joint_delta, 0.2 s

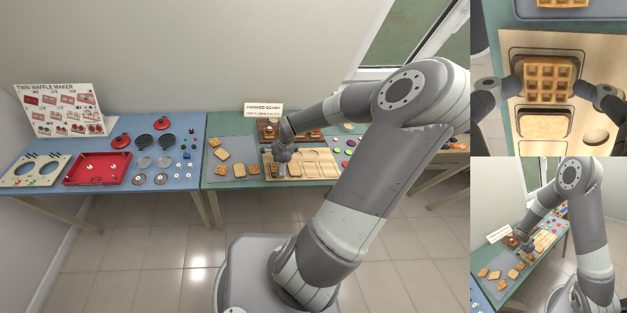R joints 38 31 39 121 -44 43 9, 519 -31 53, 2 1 -100, 100 7 2, 58, tips 0 -43 166, 30 107 170, 0 39 167, -30 107 169. Torso joints 766. Base. Camera 15 159 778, 61 2 -79, 4 -100 0

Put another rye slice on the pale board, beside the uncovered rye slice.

R489480510492519523514499t500500501i500509494m500500501r500509495 B500500500
